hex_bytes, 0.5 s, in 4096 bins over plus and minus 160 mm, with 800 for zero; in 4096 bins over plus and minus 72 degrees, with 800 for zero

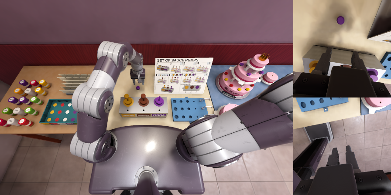R 412 567 133, 0 100 0, 100 0 0, 21. L -57 705 499, 0 100 -2, 100 0 1, 51. Base. Head 0 62. Camera 884, 0 88 47, 100 0 0

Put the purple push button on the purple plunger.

800800800800800800C76A4C760C63800800800754800800800800800
